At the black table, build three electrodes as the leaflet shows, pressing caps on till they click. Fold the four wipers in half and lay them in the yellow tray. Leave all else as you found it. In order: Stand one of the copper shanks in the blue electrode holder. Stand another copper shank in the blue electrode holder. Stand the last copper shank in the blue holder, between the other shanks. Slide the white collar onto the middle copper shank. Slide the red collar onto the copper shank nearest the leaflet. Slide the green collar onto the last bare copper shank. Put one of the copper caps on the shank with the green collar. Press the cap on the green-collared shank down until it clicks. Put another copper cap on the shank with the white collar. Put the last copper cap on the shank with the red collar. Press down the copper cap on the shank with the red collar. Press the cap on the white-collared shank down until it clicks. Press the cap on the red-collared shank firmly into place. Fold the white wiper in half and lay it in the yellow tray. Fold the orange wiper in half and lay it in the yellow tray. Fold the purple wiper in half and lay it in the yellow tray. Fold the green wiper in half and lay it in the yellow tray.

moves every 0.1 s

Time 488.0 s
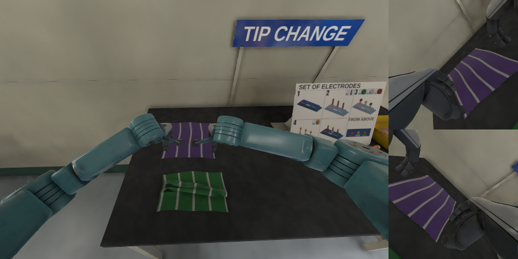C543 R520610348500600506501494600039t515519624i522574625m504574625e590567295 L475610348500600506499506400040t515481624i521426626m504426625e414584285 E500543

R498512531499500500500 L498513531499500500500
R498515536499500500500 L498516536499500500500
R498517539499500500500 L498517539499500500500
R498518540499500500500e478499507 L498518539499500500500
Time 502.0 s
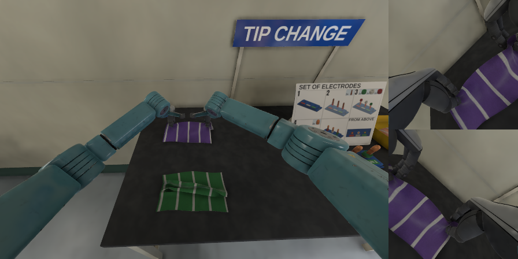C543 R518612383500600505501495600000t516541623i521555625m504554624e569562302 L474613383500600505499505400000t516460623i521447625m504445624e431574297 E500543

R500485497502500500500 L500485497502500500500
R500482495 L500482495502500500500
R501480492502500500500e513491501 L500480492502500500500
R501479488503500500500 L501479488503500500500e487497499
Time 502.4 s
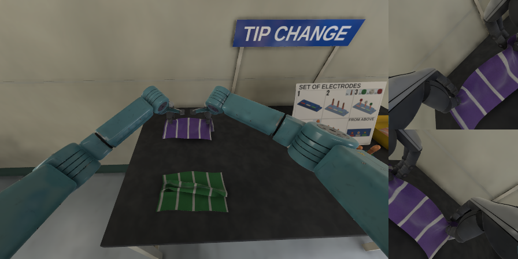C543 R518605381499600508501492600000t516541623i521555625m504554624e573560303 L474605381500600509499509400000t516460623i521447625m504445624e428573297 E500543

R502479484503500499500 L502479484503500500500
R502478480503500500500 L502479479503499500500
R502480476503499500500 L502481476502499500500
R503482472502499500500 L502482473502500500500
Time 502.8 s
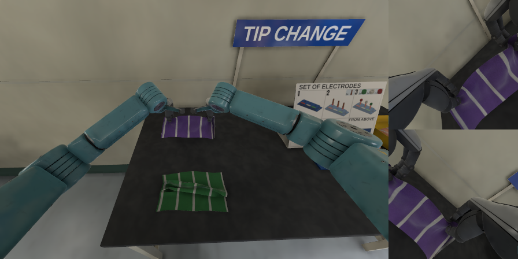C543 R519596372500599514500486599000t516541623i521555625m504553624e581558301 L475596373500599513500513401000t516460623i521447625m504445624e422573295 E500543

R503483470502500500500 L502482469503500500500
R503484466502500500500 L503484465503500500500
R503486462502500500500e517496495 L504485462502500500500
R503487458503500500500e516496494 L504486458502500500500
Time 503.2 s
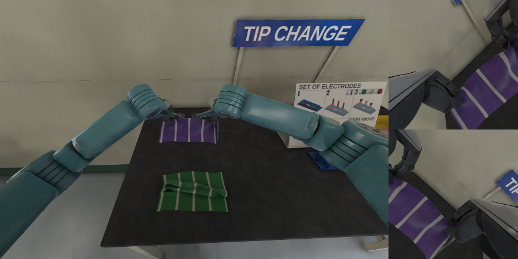C543 R520589358499598518500482598000t516541623i521555625m504553624e589557299 L476589358500598518500518402000t516460623i521447625m504445624e417575292 E500543

R504488455503500499500e514498494 L504488455502500500500
R504491456e511499495 L504491456502500500500
R503493459501500500500e508500497 L504493460502499501500
R503495465501500500500 L503494465
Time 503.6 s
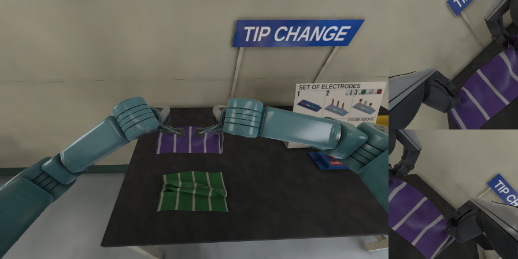C543 R522584340499597522500478597000t516541623i521555625m504553624e594556297 L478584340500597523500523403000t516460623i521447625m504445624e415578290 E500543

R503496470 L503496470501500500500
R502497477500500499500 L503497476e501500500
R501498483 L502498483
R500500491500500500500 L501499492
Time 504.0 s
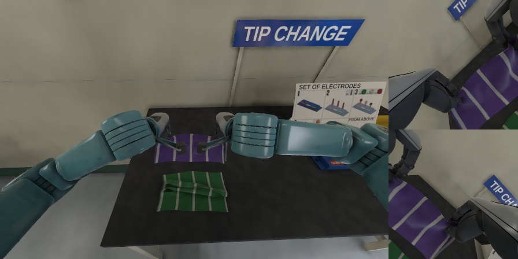C543 R523583330500597524500476597000t516541623i521555625m504553624e595557296 L478583330500597524500524403000t516460623i521447625m504445624e415578290 E500543

hold
hold
L500500500
hold
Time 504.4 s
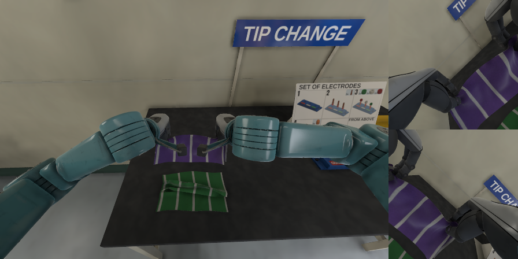C543 R523583329500597524500476597000t516541623i521555625m504553624e595557296 L479583329500597523500523403000t516460623i521447625m504445624e415578290 E500543

hold
hold
hold
hold
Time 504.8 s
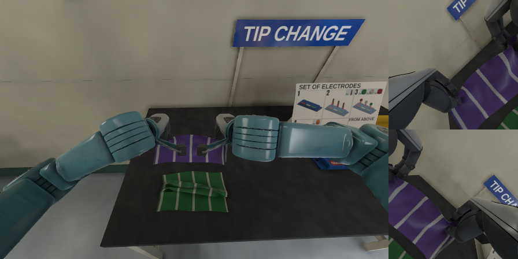C543 R523583329500597524500476597000t516541623i521555625m504553624e595557296 L479583329500597523500523403000t516460623i521447625m504445624e415578290 E500543

hold
hold
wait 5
B500497500
B500493500
